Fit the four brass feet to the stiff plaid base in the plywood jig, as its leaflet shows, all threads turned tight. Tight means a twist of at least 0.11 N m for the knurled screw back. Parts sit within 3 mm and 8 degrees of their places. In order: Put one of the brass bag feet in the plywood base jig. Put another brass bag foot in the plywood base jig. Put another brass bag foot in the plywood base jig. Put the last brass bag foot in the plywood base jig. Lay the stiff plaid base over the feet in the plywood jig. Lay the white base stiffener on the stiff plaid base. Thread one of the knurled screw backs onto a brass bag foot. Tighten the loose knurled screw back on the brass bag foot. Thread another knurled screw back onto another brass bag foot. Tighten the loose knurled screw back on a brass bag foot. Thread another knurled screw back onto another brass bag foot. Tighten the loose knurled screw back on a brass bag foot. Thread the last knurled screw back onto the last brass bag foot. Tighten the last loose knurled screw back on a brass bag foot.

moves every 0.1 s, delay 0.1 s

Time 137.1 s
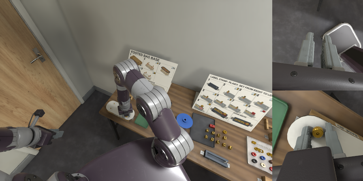C552 R480709351500600500405500469030e489584337 L405650300514591538594500466018e426539255 E477553

R501500499
hold
hold
hold
R501499499500523500484
R501499499501545500500
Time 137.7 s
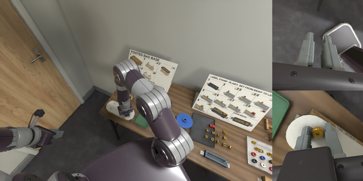C552 R480709351500600500402500481028e489584337 L405650300514591538594500466018e426539255 E477553

R501499500501554500500
R501499499500555500500
R501499499500555500500
R501499499500555500500
R502500499500555500500
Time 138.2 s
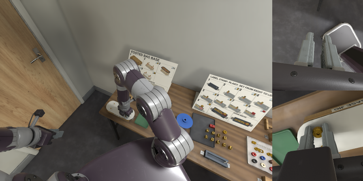C552 R480709351500600500433499574020e489584337 L405650300514591538594500466018e426539255 E477553

R502500499500554499500
R502499498499554499500
R502499498499555500500
R502500498500555500500
R502500498500555499500
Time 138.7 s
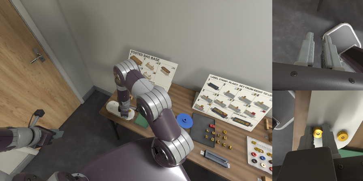C553 R480709351499600500529500596020e489584337 L405650300514591538594500466018e426539255 E477553

R502500498499554499500
R502500497499554500500
R502500497500555500500
R501500497500555499500
R501500497499555500500
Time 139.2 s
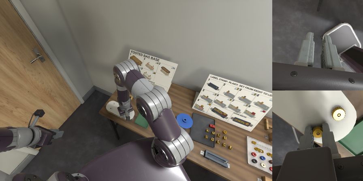C553 R480709351500600501597500525020e489584336 L405650300514591538594500466018e426539255 E477553

R501500497499554500500
R501500497499554500500
R500500497500555500500
R500500497500555500500
R500500498500554500500
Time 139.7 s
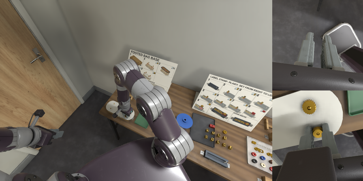C553 R480709351500600500571500430020e489584337 L405650300514591538594500466018e426539255 E477553

R500500498500554500500
R500500498500555500500
R500500498500555500500
R500500498500555500500
R500500499500555500500
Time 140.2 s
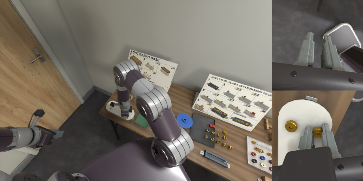C552 R480709351500600500477500403020e489584337 L405650300514591538594500466018e426539255 E477553

R500500499500551500500
R500500499500531500500
R500500499500511500500
hold
hold
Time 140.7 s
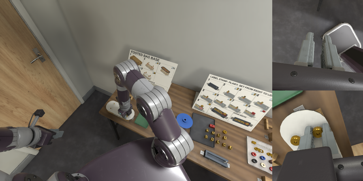C552 R480710351500600500433500425020e489584337 L405650300514591538594500466018e426539255 E477553

R500500499500477500510
R500500499500454500500
R500500499499445500500
R500499499499444501500
R501499499500445501500
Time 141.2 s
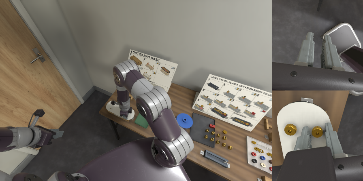C552 R480710351500600500502500400030e489585337 L405650300514591538594500466018e426539255 E477553

R501499500500445500500
R501499500500445500500
R501499499500445500500
R501499499500445500500
R500499499499445500500
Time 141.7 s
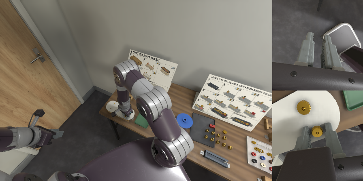C552 R480710351500600500587500450030e489584337 L405650300514591538594500466018e426539255 E477553

R501499499499446500500
R501499500500446501500
R501499500500445501500
R501500499500445500500
R501500499500445500500
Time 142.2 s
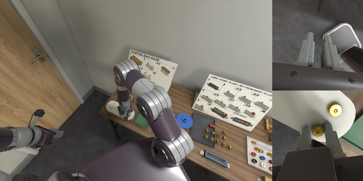C552 R480710351500600500587500549030e489584337 L405650300514591538594500466018e426539255 E477553

R501499499500445500500
R501499499500445500500
R500499499500445500500
R500499500500446500500
R501499500500446500500
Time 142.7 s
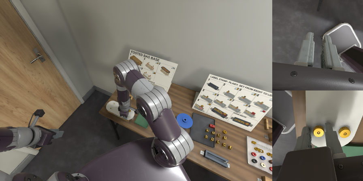C552 R480709351500600500503500600030e489584337 L405650300514591538594500466018e426539255 E477553

R501499499500445500500
R501499499500445500500
R501499499500445500500
R501499500500445501500
R501499500500446501500
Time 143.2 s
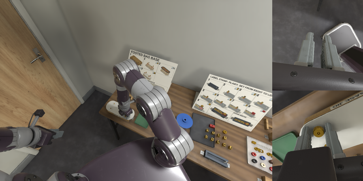C552 R480709351500600500416500554030e489584337 L405650300514591538594500466018e426539255 E477553

R501499500500449500500
R500499499500468500500
R500500499500489500500
hold
hold
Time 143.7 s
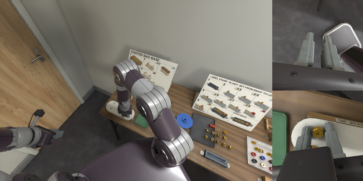C552 R480709351500600500400500508030e489584337 L405650300514591538594500466018e426539255 E477553

R501499499500523500471
R501499499500546500500
R501499499500554500500
R501499499500555500500
R501499499500555500500
